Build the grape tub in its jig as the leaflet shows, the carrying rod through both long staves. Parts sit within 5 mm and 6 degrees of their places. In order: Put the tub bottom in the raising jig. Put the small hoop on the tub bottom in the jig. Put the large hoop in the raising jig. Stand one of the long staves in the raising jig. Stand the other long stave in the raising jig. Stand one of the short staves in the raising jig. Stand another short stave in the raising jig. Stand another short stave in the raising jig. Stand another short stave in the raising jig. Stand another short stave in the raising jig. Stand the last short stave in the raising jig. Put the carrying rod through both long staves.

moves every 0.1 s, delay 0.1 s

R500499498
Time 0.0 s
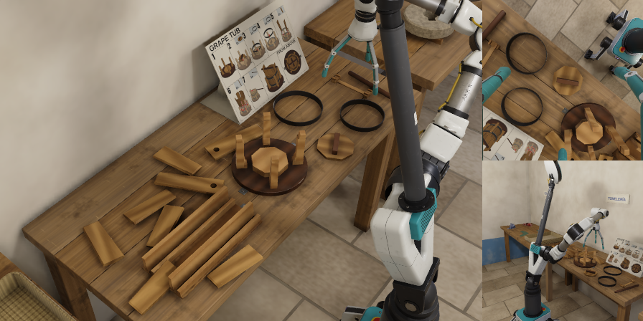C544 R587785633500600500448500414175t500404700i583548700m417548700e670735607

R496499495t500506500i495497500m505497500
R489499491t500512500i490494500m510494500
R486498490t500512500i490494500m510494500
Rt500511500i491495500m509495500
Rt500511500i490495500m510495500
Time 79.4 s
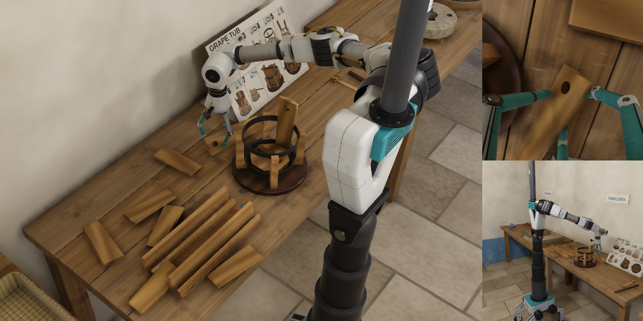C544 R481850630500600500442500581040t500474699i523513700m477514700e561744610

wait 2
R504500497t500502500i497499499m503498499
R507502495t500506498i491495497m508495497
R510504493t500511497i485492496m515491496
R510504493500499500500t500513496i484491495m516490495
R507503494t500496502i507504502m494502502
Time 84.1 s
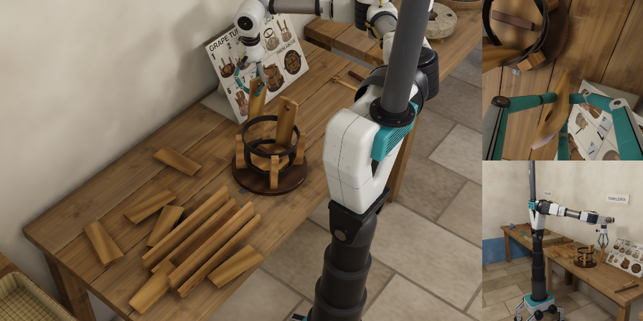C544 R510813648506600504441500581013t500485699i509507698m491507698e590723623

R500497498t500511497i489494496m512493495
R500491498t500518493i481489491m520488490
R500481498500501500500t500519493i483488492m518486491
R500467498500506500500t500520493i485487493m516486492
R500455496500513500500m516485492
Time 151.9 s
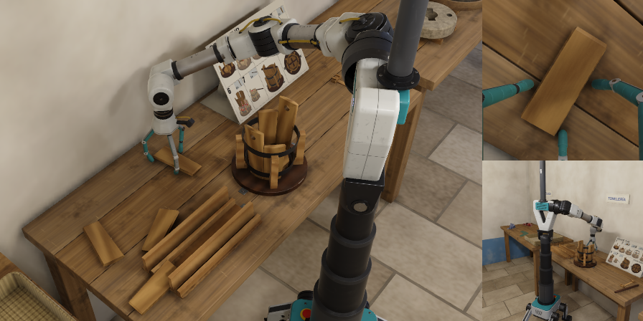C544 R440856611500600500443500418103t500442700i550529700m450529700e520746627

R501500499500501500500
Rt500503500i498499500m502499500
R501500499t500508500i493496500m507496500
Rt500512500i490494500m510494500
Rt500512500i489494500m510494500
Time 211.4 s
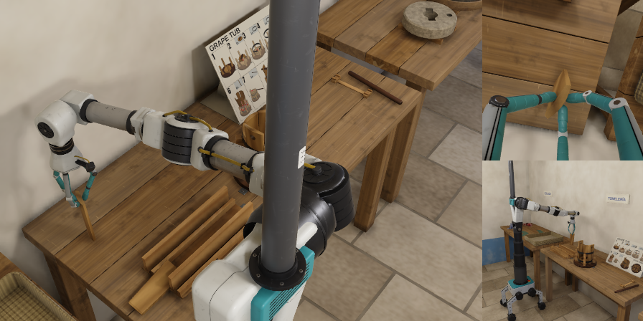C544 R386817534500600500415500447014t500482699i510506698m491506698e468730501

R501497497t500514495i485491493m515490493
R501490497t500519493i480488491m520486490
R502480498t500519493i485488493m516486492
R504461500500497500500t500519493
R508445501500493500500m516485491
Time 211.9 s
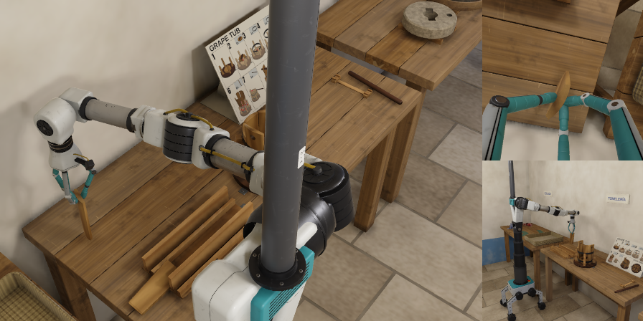C544 R386812534500600500416500446007t500484698i504505697m495505697e470729503

R514431504501486500500i487487493
R520423506501480500500
R525419508501474499500m515484491
R528418509501471499500
R531420510501469499500
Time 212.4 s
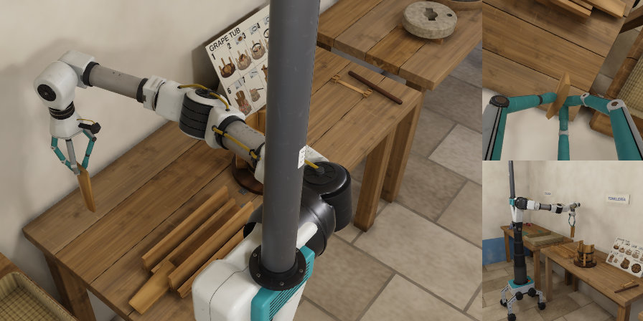C544 R393783537499600502434501425007t500484698i504505697m495505697e480718514

R534425512501468499500i488486493m514483491e525471520
R542437515501468499500e530479521
R550452519501468499500e540486523
R561469525501468499500e553492526
R570484529501468499500e565493527
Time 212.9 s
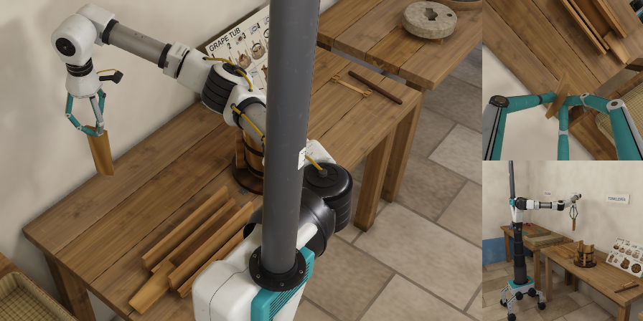C544 R413758546499600504478503403006t500483698i504504697m495504697e496710524

R577494532501468499500i489487494m513483492e574497525
R579498532501468499500
R580499532501468500500
R579498532501468500500i490487494
R579498532501468500500
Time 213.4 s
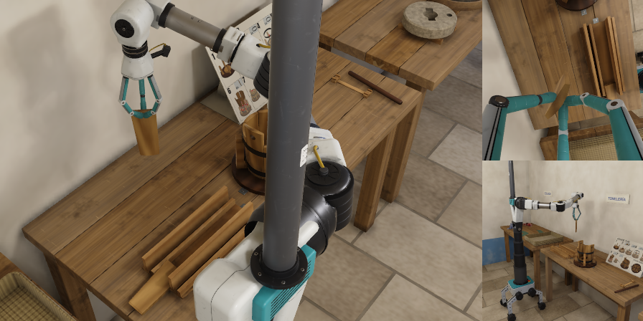C544 R442758559497600504518505402006t500483699i504504697m495504697e527710532

R578497532501468500500
R578498532500468500500i491487495m512482492
R579498532500468500500
R579498532501468500500
R579498533501468501500
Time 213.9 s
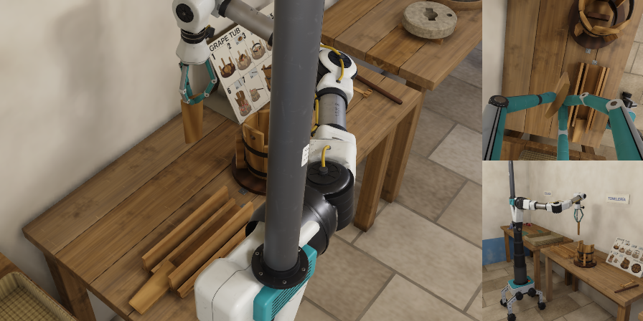C544 R477758574494600503563506422006t500483699i505504697m495503697e555709531

R579498533501468501500i492488495m512482492
R579498533501468501500
R579497533501468501500
R579498533501468501500i493488496m511482492
R579498533500468501500
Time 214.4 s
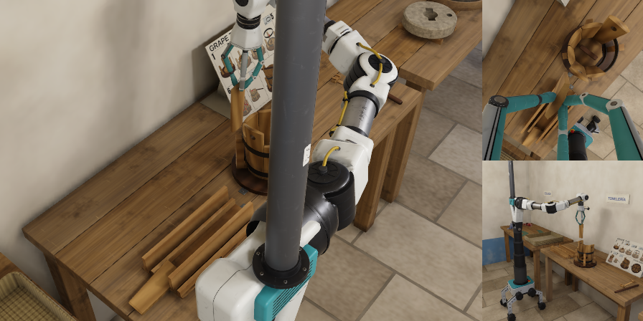C544 R506758587492600501588508453006t500483699i505503697m495503697e574707525

R579498533500468501500
R578498533500468501500
R577499532501468501500
R573503530501470501500i494487496
R567510527501472500500
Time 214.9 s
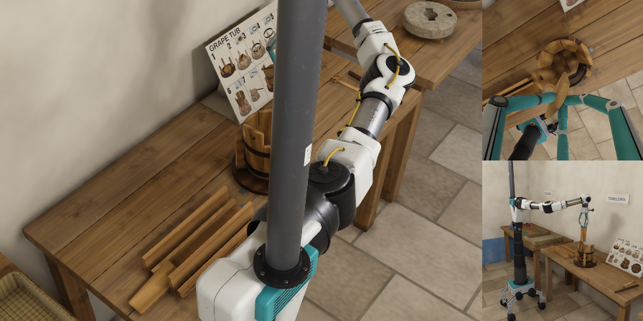C544 R540758603490599496599510499007t500482699i505503697m495503697e579706523

R551523520501478500500
R535534513501485500500
R519536506501492499500
R509530501
R502518498
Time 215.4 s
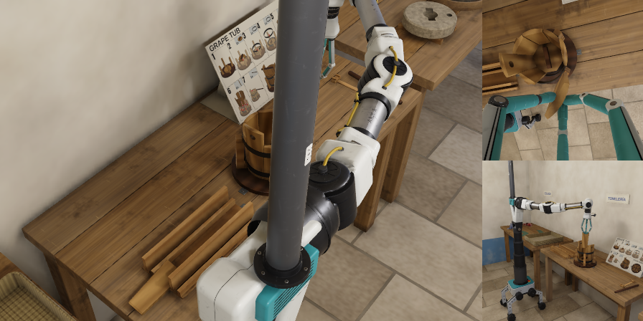C544 R552771608491599494598510516007t500482699i505503697m495503697e578708523

hold
hold
R500499497t499521493i495487496
hold
R500498497500500501500
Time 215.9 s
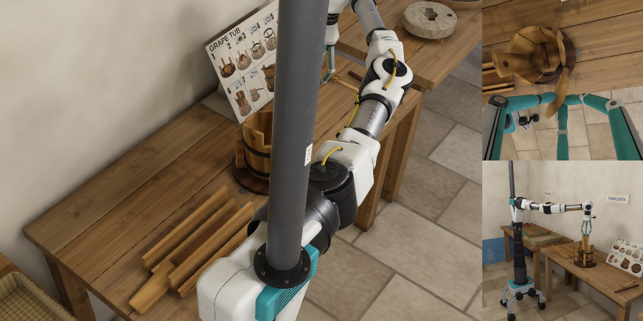C544 R552773608491599495598510516007t500482699i505503697m495503697e579708523

R500498497
hold
hold
R497502497501502501500t499522492i495486496m510483493
R494507496502504502500
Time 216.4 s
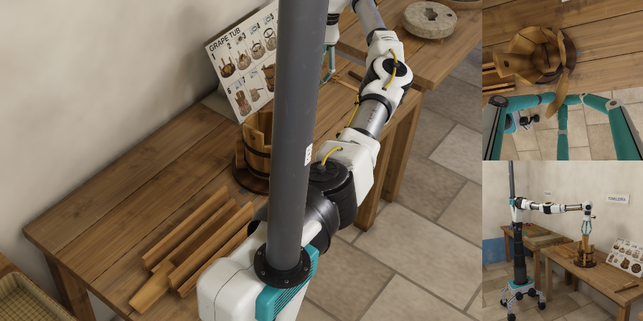C544 R552773608490599495598511515007t500482699i506503697m495503697e579708523

R489513495502507503500
R486518494502507503500
R486523495502505503500
R488528496
R493534497
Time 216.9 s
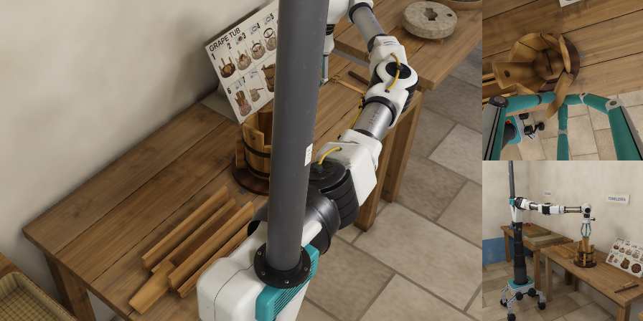C544 R547781607487599498599513509007t500482699i506503698m496503697e582710521

R495540497500501501500
R497544497
R497545497500500502500
R498538497
R499529497
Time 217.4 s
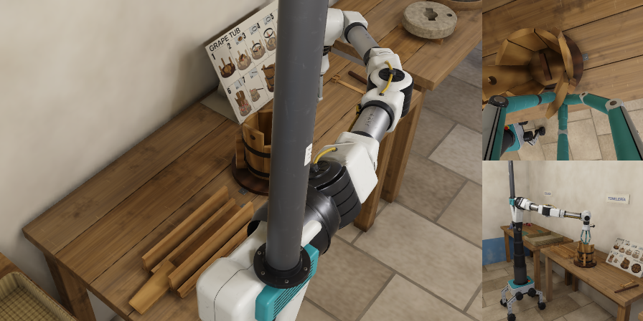C544 R545800607485599498598515508007t500482699i506503698m496503697e581715521

R499517498
hold
hold
hold
hold
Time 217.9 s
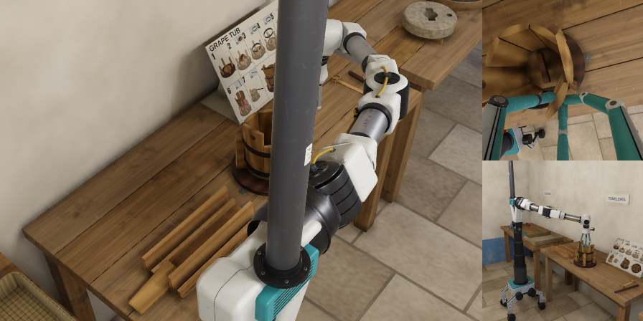C544 R545804607485599498598516508007t500482699i506503698m496503697e580717522

hold
R500497497501502499500
hold
R500498497501503498500
R500500497
R500501497
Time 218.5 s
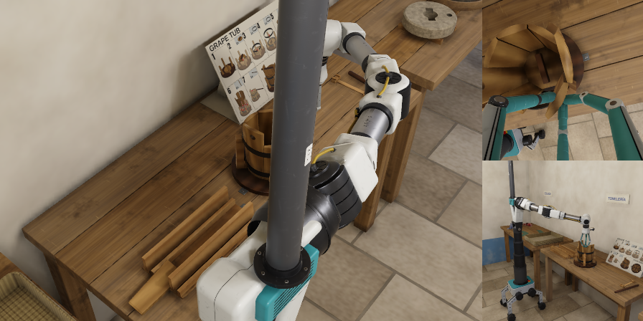C544 R545804607486599499599514506007t500482699i506503698m496503697e581716521

R500503497
R500503497
R500504498
R500503498
R500503498
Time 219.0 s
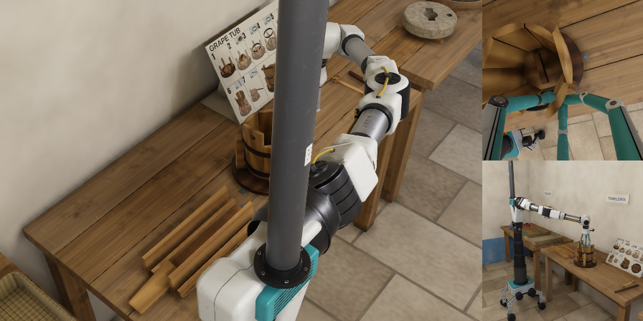C544 R545806607487599499599513506007t500482699i506503698m496503697e580717521

R499501497501500498500
R498499497501500497500
R496498497501500496500
R497498498500500496500
R497499498
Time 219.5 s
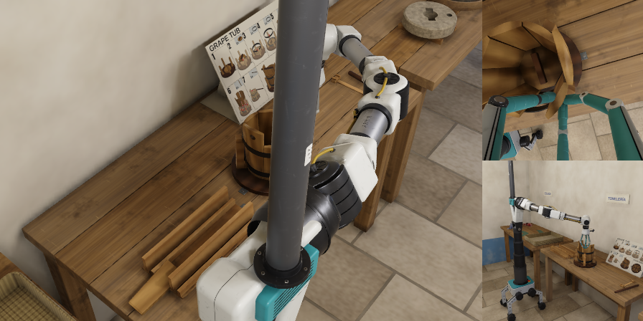C544 R544807607490600500599510506007t500482699i506503698m496503697e579717522

R499501498500500499500
R501503497500500501500
R503504497500500502500
R503505498500500503500m509483493
R503505498500500504500
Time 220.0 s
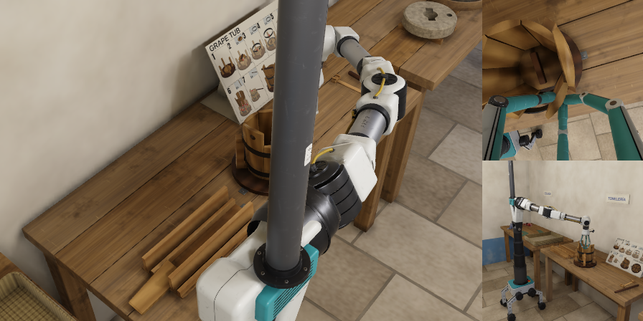C544 R545809607489599499599511506007t500482699i506503698m496503697e579718522

R501506498
R500506498
R500506497
R500505498
R500505498
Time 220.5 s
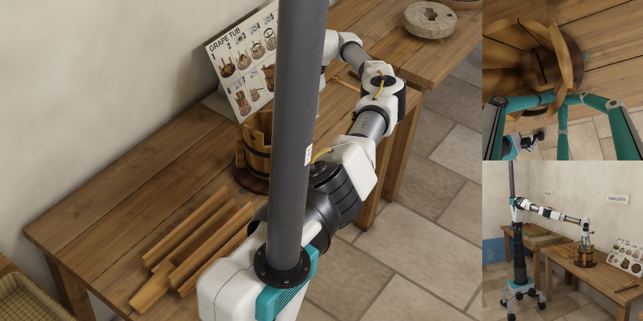C544 R545812607487599499599513506007t500482699i506503698m496503697e579720522

R500505498
R500506497
R499506497
R499505497
R499504497
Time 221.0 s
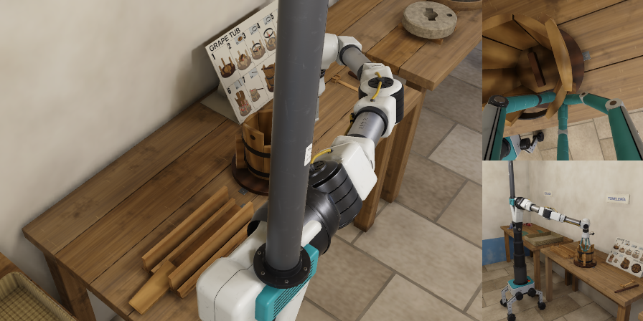C544 R545815607487599499599513506007t500482699i506503698m496503697e578721522

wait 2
R500499498
hold
R500499498
hold
Rt500512496i497493498m504492497
Rt500499500i500500501m500500501
Ri501500500m499500500
Rt500499500i502501500m499501500
Rt500499500m498501500
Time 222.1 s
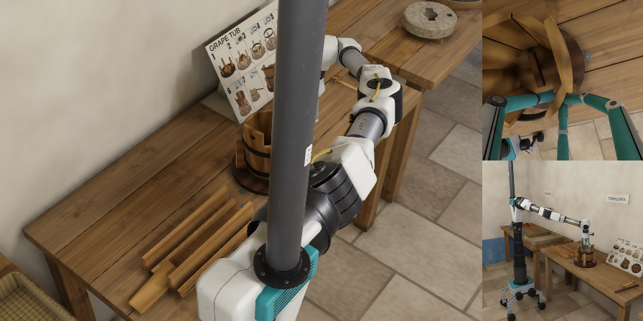C544 R545816607487599499599513506010t500480699i507504698m495504697e577721522

Rt500498500i503501500m497501500
Rt500493500i511506501m488506501
Ri511507501m488506501
Rt500498500i508505501m491505501
Rt500502500m496502501
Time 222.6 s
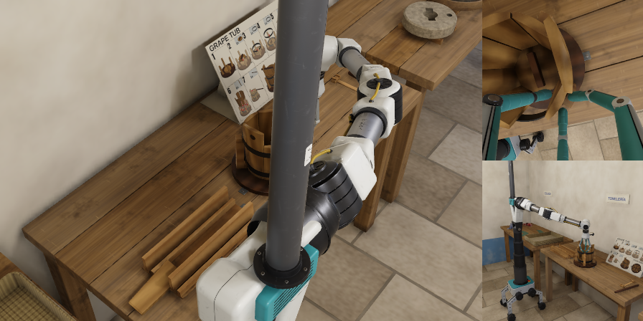C544 R545816607487599499599513506032t500473699i518510699m483510698e577722522

R500495497t500504501
R501489497i501501500
R499478495501499500500t500501500
R496465492501496499500
R488455483500491499500t500495499i505503500m495503500
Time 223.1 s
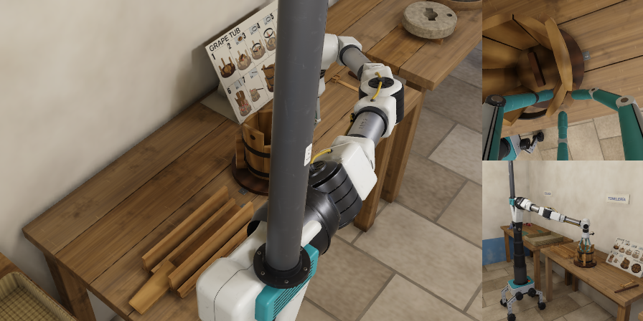C544 R544812607487599500599513506033t500476700i520512699m480511699e580719521

R478448473500484499500t500490500i509505500m490506500
R467450461500478499500t500485500i513508500m487508500
R459455452500473499500t500484500i514508500m486508500
R452466445500470498500t500484500i515509500m485508500
R447477441500469498500t500487500i512507500m488507500
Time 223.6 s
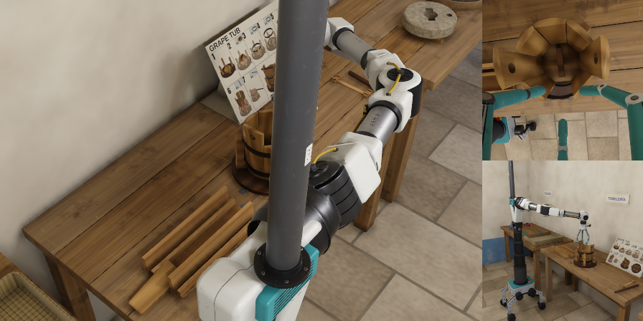C544 R533794594489599498594511532072t500457699i536521699m464521699e587710518

R445487438500468498500m493504500
R443494436500468499500
R442497436500468499500
R442498435500468499500
R442499435501468499500e482507511
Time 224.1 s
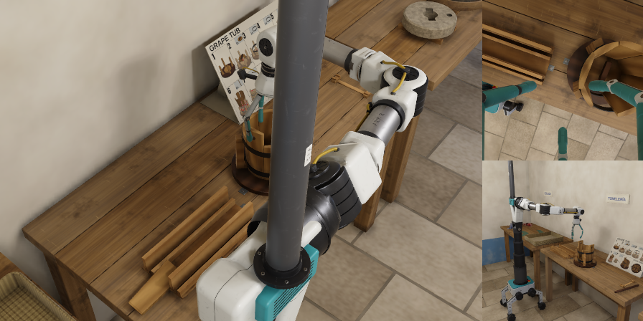C544 R511790569494600495571508570093t500447699i546526699m455526699e586711519

R442501435501468499500
R444506436501468499500
R445513437501468499500
R447523439501468500500
R448532441501468500500
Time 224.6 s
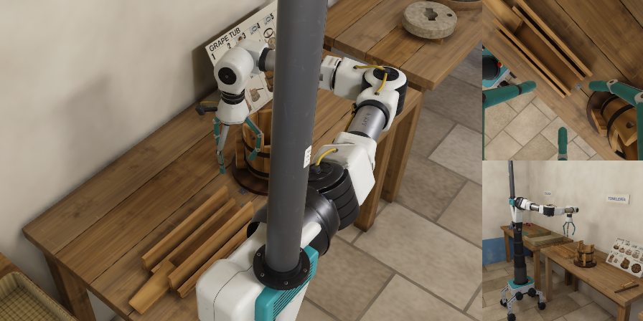C544 R488793544498600495533505594093t500447699i546526699m455526699e573717525

R449538442501468500500
R449541442501468500500
R449542442501468500500
R449542442501468500500
R450543442501468501500
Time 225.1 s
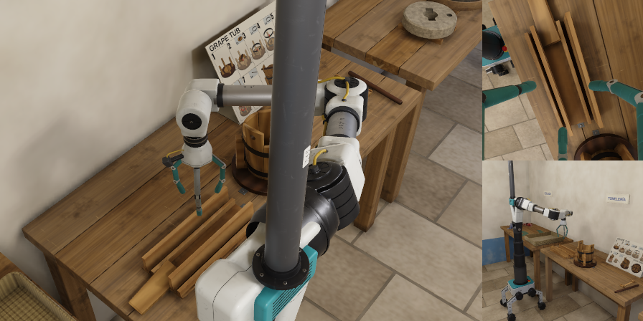C544 R467809521501600496488504599093t500447699i546527699m455526699e552729529

R450543443502468501500
R450542443502468501500e441528493
R450542443502468501500
R451541444502468502500
R454539446501470502500
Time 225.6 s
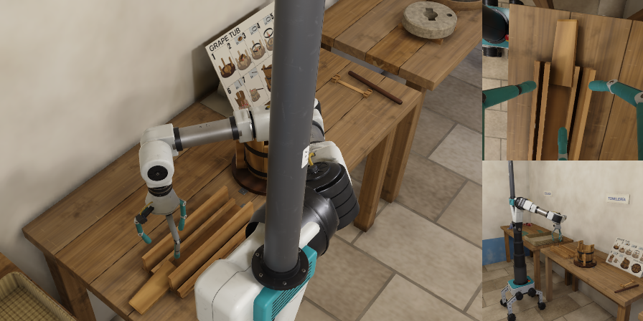C544 R444829497501600499442502582093t500447699i546527699m455526699e526742525

R461533454501474502500
R471525465501481501500
R481516477501487501500
hold
hold
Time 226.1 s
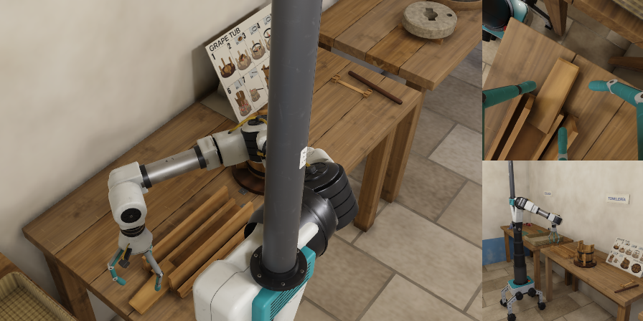C544 R432839483500600500423500563093t500447699i546527699m455526699e511748519

hold
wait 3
R499499499
R499500499
hold
hold
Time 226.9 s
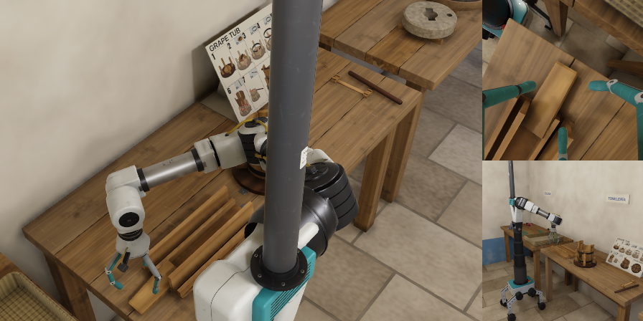C544 R432839483500600500422500563093t500447699i546527699m455526699e511748519

R500499499
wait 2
R500506499
R500515499
R501528498
R500536498
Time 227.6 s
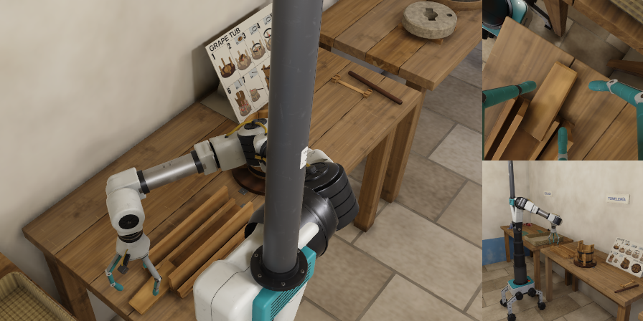C544 R432845483500600500422500563093t500447699i546527699m455526699e511750518

R501537499
R500532499
R500523498
R501514498
R501507499
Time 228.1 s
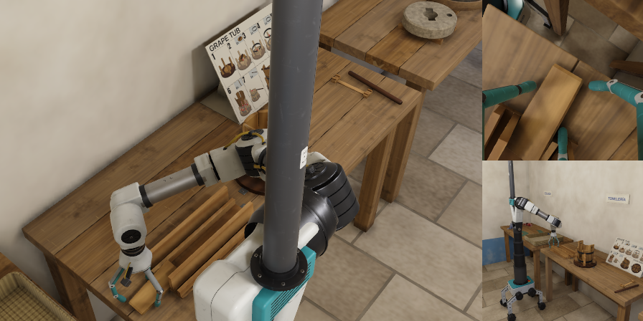C544 R432856483500600500422500563093t500447699i546527699m455526699e510755515

hold
hold
R500500499t500503500i497498500m502499500
Rt500509500i492496500m507496500
Rt500512500i489494500m511494500
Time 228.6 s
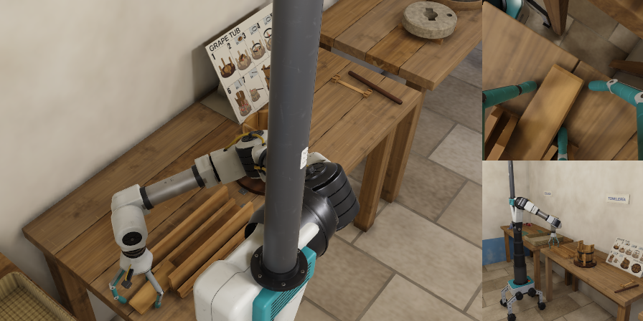C544 R432856483500600500422499563083t500453699i541524699m458524699e510755515

Rt500512500i490494500m510494500
Rt500497500i490494500m510494500
Rt500501500i499500500m501500500
Rt500508499i493496499m506496499
Rt500517498i485492497m514492497
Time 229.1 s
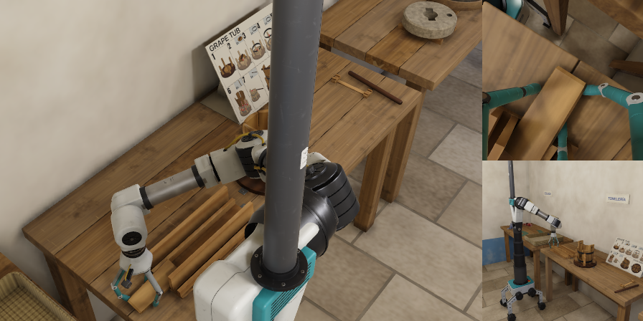C544 R432856483500600500422500563061t500460699i531519699m469518699e510755515

Rt500519496i480488495m520489495
Rt500513497i486491496
Rt500512499i491494499m509495499
Rt500511499i492495499m508495499
Rt500509499i493495499m507496499
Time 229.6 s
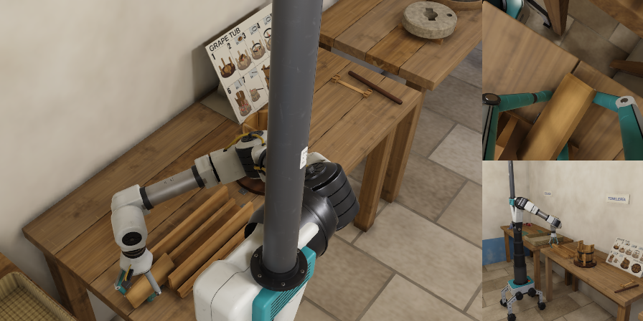C544 R432857483500600500422500563012t500483696i509506694m491506694e510755515

Rt500511498i490493497m510494497
Rt500510498i491494498m509495498
Rt500509499m507495499
Rt500503501i497498501m503499501
Rt500500502i499500502m500500502
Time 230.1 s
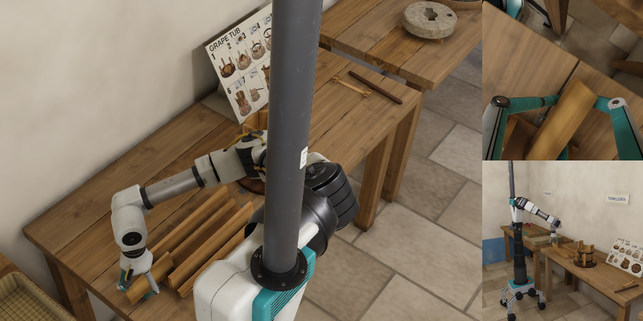C544 R432857483500600500422500563001t500490696i505502696m495502695e510755515

Ri501501502m499501502
Rt500500501i501501501m499501501
Rt500497501i504502501m496503501
Rt500491502i510506502m490506502
Rt500488501i513508502m487508502
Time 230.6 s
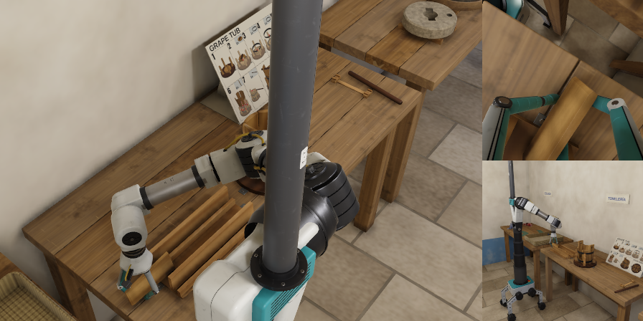C544 R432857483500600500422500563012t500486698i510506698m489506698e510755515

Rt500489502i511506502m490506502
Rt500492501i506503501
Rt500494501i503501500m496502500
R501497499t500495501i502501500
R501494500m497501501
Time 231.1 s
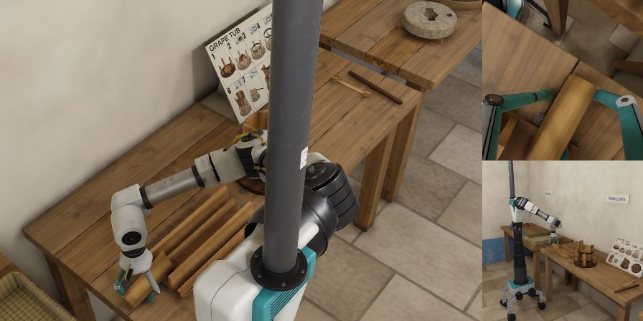C544 R432856483500600500422500563037t500474700i521512699m478513699e510755515

R502488500
R502483501t500502499m501499500
R502483501
R501486500t500502500
R503491501t500501500
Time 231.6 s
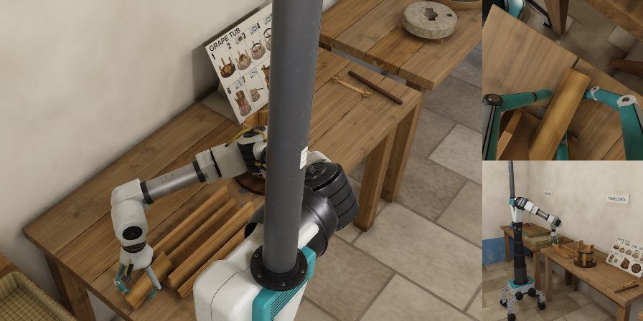C544 R433851484500600500422499563038t500474699i522512700m478513700e511753517

R504495503
R508497508
R510499511
R510499511
R508499508
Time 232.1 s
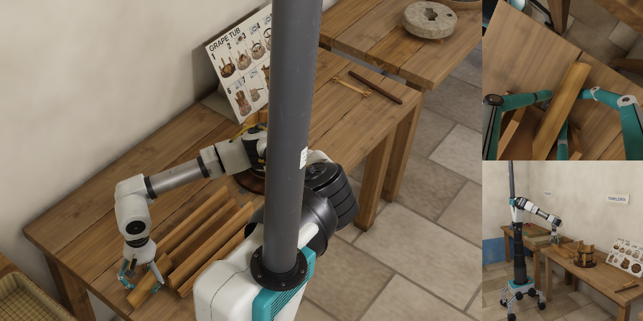C544 R435850487500600500422500563037t500475699i522512700m478513699e515751519

R505499505
hold
hold
hold
R502500501t500502500i498499500m502499500
R504500503t500503499i496498499m504498499
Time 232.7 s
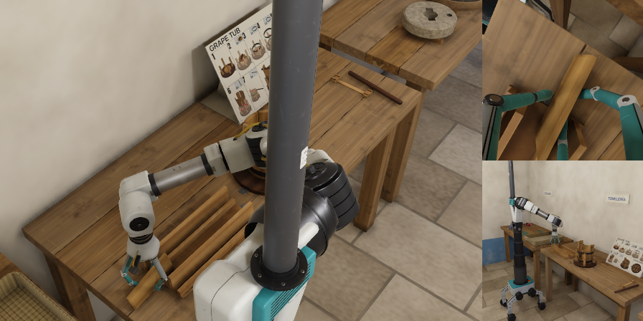C544 R437850489500600500422500563036t500476699i521512699m479512699e516751519

R504500503t500507498i490495497m509494497
Rt500512497i485491495m515491495
Rt500512497i485491495m515491495
Rt500511498i489493497m511493497
Rt500512497i493493498m506494498
